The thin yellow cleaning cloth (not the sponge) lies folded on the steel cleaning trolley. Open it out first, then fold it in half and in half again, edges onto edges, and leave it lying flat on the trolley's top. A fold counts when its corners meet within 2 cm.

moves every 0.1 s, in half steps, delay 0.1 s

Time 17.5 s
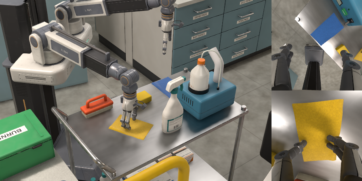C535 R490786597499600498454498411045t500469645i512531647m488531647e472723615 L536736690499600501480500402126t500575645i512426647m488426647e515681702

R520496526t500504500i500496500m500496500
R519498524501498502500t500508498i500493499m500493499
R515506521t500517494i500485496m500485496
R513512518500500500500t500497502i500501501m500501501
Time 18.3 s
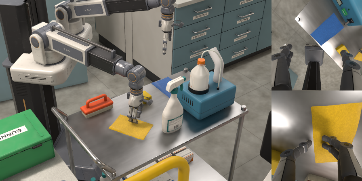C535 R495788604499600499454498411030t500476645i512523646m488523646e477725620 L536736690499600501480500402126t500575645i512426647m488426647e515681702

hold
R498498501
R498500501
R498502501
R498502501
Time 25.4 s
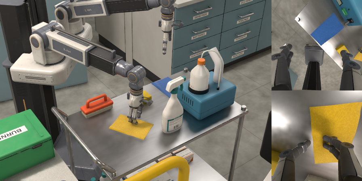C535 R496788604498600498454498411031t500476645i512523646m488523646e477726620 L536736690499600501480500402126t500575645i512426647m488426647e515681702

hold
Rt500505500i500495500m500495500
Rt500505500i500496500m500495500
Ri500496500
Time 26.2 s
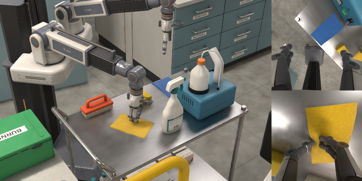C535 R496788604498600498454498411009t500487645i512513646m488512647e477725620 L536736690499600501480500402126t500575645i512426647m488426647e515681702

Rt500505500i500495500m500495500
Rt500505500i500495500m500495500
Rt500505500i500495500m500495500
Rt500505500i500495500m500495500
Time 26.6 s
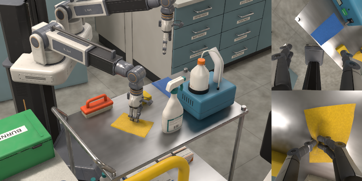C535 R496788604498600498454498411000t500492646i512507647m488507647e477725620 L536736690499600501480500402126t500575645i512426647m488426647e515681702

Rt500505500i500495500m500494500
Rt500506499i500494499m500494499
Rt500503499i500495499m500496499
Rt500507497i500495498m500494498
Ri500494497m500494497
Rt500508497
hold
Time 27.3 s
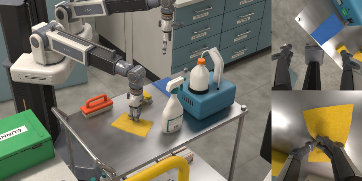C535 R496788604498600498454498411000t500493647i512506647m488506648e477725620 L536736690499600501480500402126t500575645i512426647m488426647e515681702

hold
R496486497504500498500
R494470492507500496500i500494498
R495464489507500496500
R495468494505500497500
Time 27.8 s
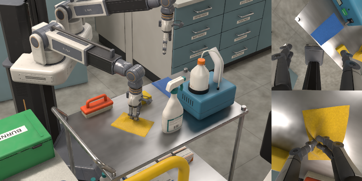C535 R495783602500600502454502411000t500493647i512506648m488506648e475722617 L536736690499600501480500402126t500575645i512426647m488426647e515681702

R496480497
hold
hold
hold
R491474487502500499500
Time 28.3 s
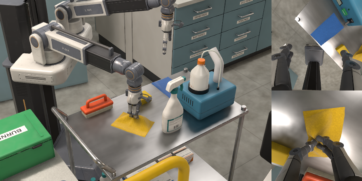C535 R495781602501600503454503411000t500493647i512506648m488506648e475720616 L536736690499600501480500402126t500575645i512426647m488426647e515681702

R482454469503502496500
R474448453504502496500
R466454441507500496500
R464464433507500496500
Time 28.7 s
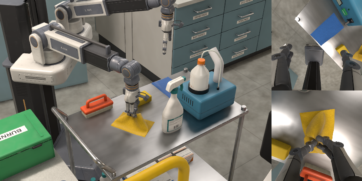C535 R491773594503600506454507412000t500493647i512506648m488506648e470712606 L536736690499600501480500402126t500575645i512426647m488426647e515681702

R461476428507500496500
R459490427509500496500
R459502427509500496500
R460518429507500496500
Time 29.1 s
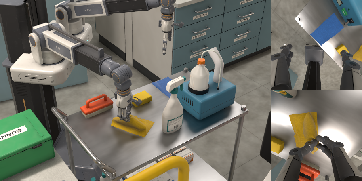C535 R481769576507599514454515413000t500493647i512506648m488506648e462711588 L536736690499600501480500402126t500575645i512426647m488426647e515681702

R461530432507500496500
R468544440509500496500
R474556453509500496500
R482558469506500495500
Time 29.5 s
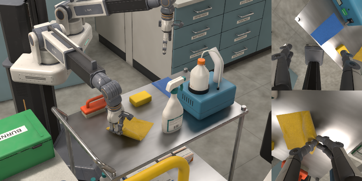C535 R475778564509598520455522414000t500493647i512506648m488506648e456720572 L536736690499600501480500402126t500575645i512426647m488426647e515681702

R487550484504500496500
R494528496
R498506501
R499496503500500500500
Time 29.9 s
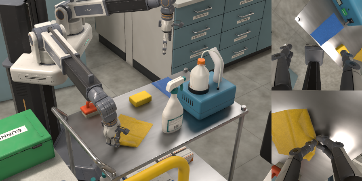C535 R473787561512597523455526414000t500493647i512506648m488506648e454726569 L536736689499600501480500402126t500575645i512426647m488426647e515681702

R499496503
Rt500507497
Rt500503497i500498498m500498498
Rt500497499i500503499m500504499
Rt500492499i500507499m500508499
Rt500492500i500508500m500509500
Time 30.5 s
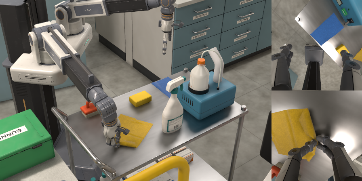C535 R473787561512597523455526414000t500491646i512508647m488508646e454726569 L536736690499600501480500402126t500575645i512426647m488426647e515681702

Rm500506500
Rt500497500i500503500
hold
R498494501
R499484503493500504500
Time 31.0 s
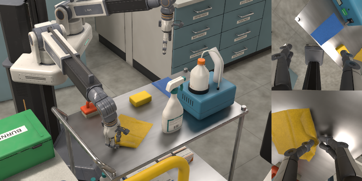C535 R473787561512597523455526414012t500485646i512514647m488514646e454726569 L536736690499600501480500402126t500575645i512426647m488426647e515681702

R500472504486500507500
R505468515479500511500
R513474527473500513500
R521484546473500513500
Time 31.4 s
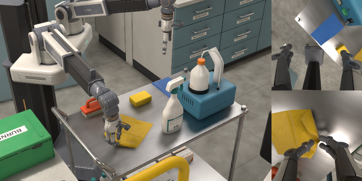C535 R474782562505599511454512412013t500485646i512514647m488514646e459720579 L536736690499600501480501402126t500575645i512426647m488426647e515681702

R525494555473500513500
R524508553475500513500
R522520543480500510500
R512530523489500505500
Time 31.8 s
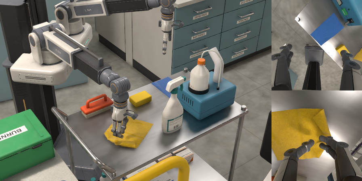C535 R479783572496600492454491412013t500485646i512514647m488514646e466722598 L536736690499600501480500402126t500575645i512426647m488426647e515681702

R503532510
R498520501
hold
hold
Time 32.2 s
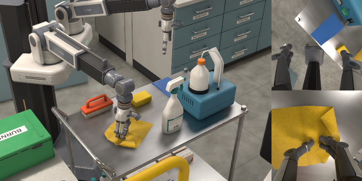C535 R480788574494599489454487412012t500485645i512514647m488514646e467726599 L536736690499600501480500402126t500575645i512426647m488426647e515681702

hold
R492500493504500498500t500495500i500504500m500504500
R487500484507500496500t500485500i500513500m500513500
R487500479507500496500t500473499i500521500m500521500
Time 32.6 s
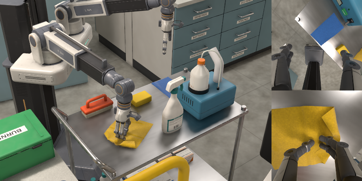C535 R479788573495599491454489412015t500484645i512515647m488516646e466726597 L536736690499600501480500402126t500575645i512426647m488426647e515681702

R488500481505500497500t500464498i500526500m500526500
R488498481504500498500t500457495i500528500m500528500
R488500481t500459494i500524500m500524500
R488498481502500499500t500477497
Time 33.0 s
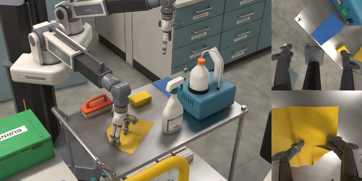C535 R477788568497600495454494412093t500437642i512547647m488548647e464726591 L536736690499600501480500402126t500575645i512426647m488426647e515681702

R487496482t500502502
R488496481502500499500t500513505
R489496483t500514505
R492494488
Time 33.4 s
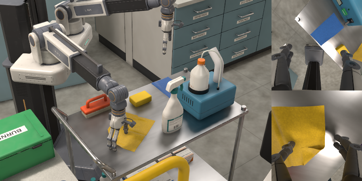C535 R475788564497600496453495412099t500439645i512555647m488555647e462726587 L536736690499600501480500402126t500575645i512426647m488426647e515681702

R495490494t500505501
R496478497
R498466501t500501500
R499474503
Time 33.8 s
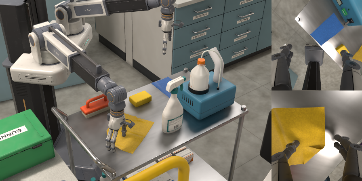C535 R474785563497600496453495412094t500444646i512555647m488555647e461722586 L536736690499600501480500402126t500575645i512426647m488426647e515681702

R499488503
hold
hold
R501496506500510500500t500504500i500497500m500496500
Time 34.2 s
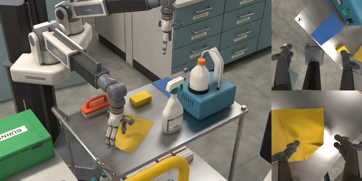C535 R474783563497600496453495412095t500444646i512555647m488555647e461721586 L536736690499600501480500402126t500575645i512426647m488426647e515681702

R504494509498518501500t500512500i500489500m500488500
R505494511498522501500
R504496512499524503500t500509500i500489500m500488500
R504496512499524503500t500505500i500489500m500488500
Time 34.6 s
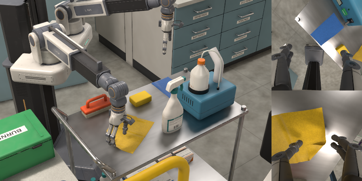C535 R475783565495600496438494422071t500455646i512544647m488543647e463721588 L536736690499600501480500402126t500575645i512426647m488426647e515681702

R505496511498522501500t500503500i500488500m500488500
R505498511498522501500t500505500i500488500m500488500
R505498511498524501500t500507500i500488500m500488500
R505496511498524501500t500511500i500488500m500488500
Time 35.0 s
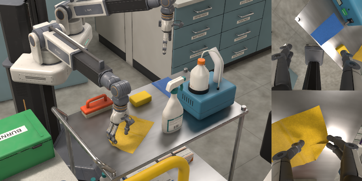C535 R477783567493600495426492434052t500461646i512530647m488529647e465721589 L536736690499600501480500402126t500575645i512426647m488426647e515681702

R504496512499524503500t500512500i500487500m500488500
R504496512499522503500t500512500i500487500m500487500
R505498511498522501500t500513500i500494500m500494500
R505498511498524501500t500513500i500494500m500494500
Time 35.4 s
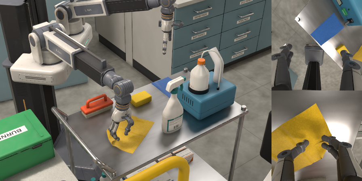C535 R478783569491600496415490448025t500476646i512518647m488517647e467721591 L536736690499600501480500402126t500575645i512426647m488426647e515681702

R505498511499524503500t500504499i500496499m500496499
R505496511499522503500t500513495i500486496m500487496
R504496512498522501500t500504499i500497499m500498499
R504498512498522501500t500515495i500490496m500491496
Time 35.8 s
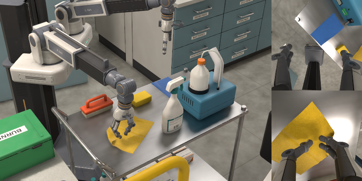C535 R479783571489599496408489461007t500486643i512510645m488509645e470721592 L536736690499600501480500402126t500575645i512426647m488426647e515681702

R505498511498522501500t500498503i500504502m500505502
R504498509498522501500t500502500i500498500m500498500
R503502510501520502500t500495503i500506502m500506502
R502518508501514502500i500504501m500504501
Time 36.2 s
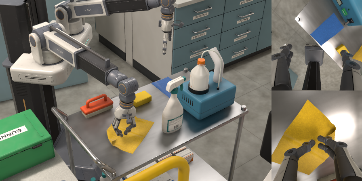C535 R480783573487599498404487477006t500488644i512510646m488510645e472722593 L536736690499600501480500402126t500575645i512426647m488426647e515681702

R500532504500508500500
R499522503
Rt500499500
hold
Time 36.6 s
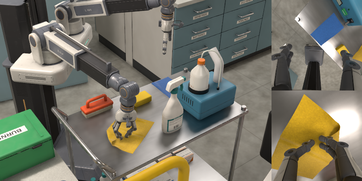C535 R481788573487599498403487480011t500486645i512514646m488514646e472726593 L536736690499600501480500402126t500575645i512426647m488426647e515681702

hold
R488498499500500496500t500489500i500509500m500509500
R479498497500500491500t500478500i500517500m500517500
R474498497501500493500t500466499i500524500m500524500
R476500496502500495500t500459497i500528500m500527500
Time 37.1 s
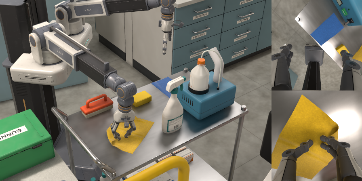C535 R478788573491600498402491480033t500474645i512523647m488524646e467726593 L536736690499600501480500402126t500575645i512426647m488426647e515681702

R478500496t500455494i500529500m500529500
R476500496501500497500t500456490i500529500m500529500
R476498496t500474496i500522500m500522500
R476496496499500498500t500499503
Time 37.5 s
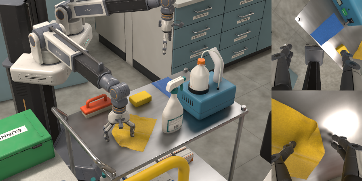C535 R473788572494600499402494481125t500419638i512560647m488561647e461726592 L536736690499600501480500402126t500575645i512426647m488426647e515681702

R476496496t500512507i500506499
R476496496t500513506
R476496496501500497500t500508503
R479496497t500505502
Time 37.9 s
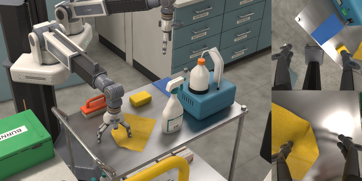C535 R468788571495600499402495480120t500429644i512566647m488565647e456726592 L536736690499600501480500402126t500575645i512426647m488426647e515681702

R483496497t500504501
R488492499
R494476501
R498464501t500499500
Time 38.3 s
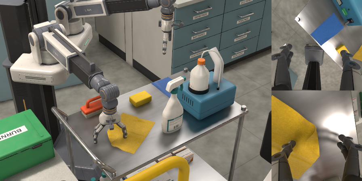C535 R465786570496600499402496480115t500434646i512566646m488565647e454724591 L536736690499600501480500402126t500575645i512426647m488426647e515681702

R499474503t500499500
hold
hold
R500496500
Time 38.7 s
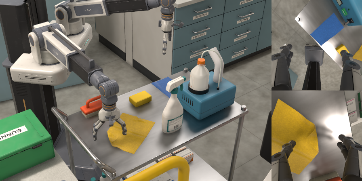C535 R465783570496600499402496480116t500433646i512566646m488565647e454721591 L536736690499600501480500402126t500575645i512426647m488426647e515681702

hold
hold
R526498498t500509500i500491500m500493500
R549498495499502503500t500512500i500488500m500489500
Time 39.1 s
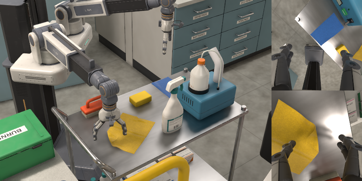C535 R466783570496600499402496480116t500433646i512566646m488565647e456721591 L536736690499600501480500402126t500575645i512426647m488426647e515681702

R542498495t500511500i500488500m500489500
R520498499t500507500i500488500m500489500
R507498501t500505500i500488500m500489500
R507498501t500504500i500488500m500489500
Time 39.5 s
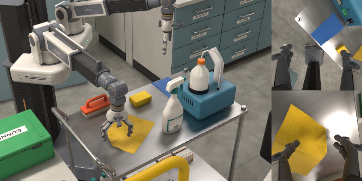C535 R474783569494600499402494481090t500445646i512552646m488552647e462722589 L536736690499600501480500402126t500575645i512426647m488426647e515681702

R509498500t500506500i500488500m500489500
R509496500t500507500i500488500m500489500
R507496501t500509500i500488500m500488500
R507498501t500509500i500488500m500488500
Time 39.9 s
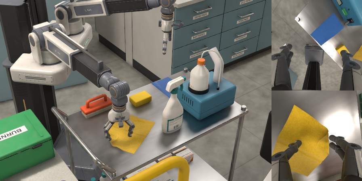C535 R476783569494600499402494481070t500452646i512538646m488539647e464722589 L536736690499600501480500402126t500575645i512426647m488426647e515681702

R509498500t500509500i500488500m500488500
R509498500500502500500t500510500i500489500m500488500
R507498501t500512500i500495500m500494500
R507498501t500512500i500496500m500494500
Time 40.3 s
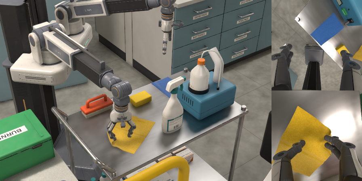C535 R478784568494600499402494482046t500463646i512524647m488526647e466722589 L536736690499600501480500402126t500575645i512426647m488426647e515681702

R508496498t500512500
R508496498t500507498i500492498m500492498
R507498501t500503500i500499500m500499500
R507498501t500508498i500494499m500494498
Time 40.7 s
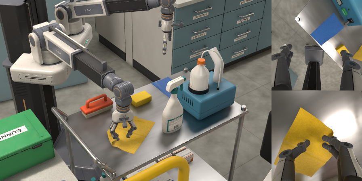C535 R480784568494600499402494482028t500475645i512520646m488520646e468722588 L536736690499600501480500402126t500575645i512426647m488426647e515681702

R509498500t500502501i500503501m500503501
R509500500
R509514500t500498501
R507528501498502501500m500502500
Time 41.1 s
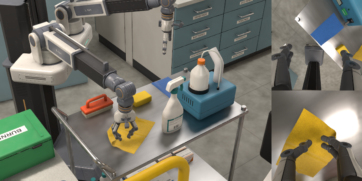C535 R482786567494600499402494482027t500478646i512521646m488521647e470723587 L536736690499600501480500402126t500575645i512426647m488426647e515681702

R505520502
R501504502500500500500
R498500501
hold
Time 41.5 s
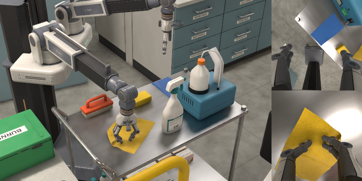C535 R483788568494600499402494483027t500478645i512522647m488522647e471726587 L536736690499600501480500402126t500575645i512426647m488426647e515681702

Rt500494500i500504500m500504500
R488500499t500483500i500513500m500512500
R481500498499500498500t500472499i500520500m500520500
R477498498t500462498i500526500m500526500
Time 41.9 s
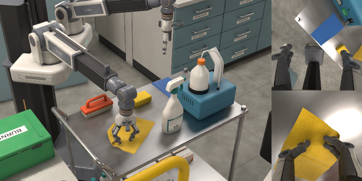C535 R481788567495600499402495483048t500466645i512531647m488531647e469726587 L536736690499600501480500402126t500575645i512426647m488426647e515681702

R476500496501500497500t500456495i500528500m500528500
R476498496t500458492i500529499m500529499
R477496498t500473495i500521500m500521500
R479496497t500495501i500515499m500515499
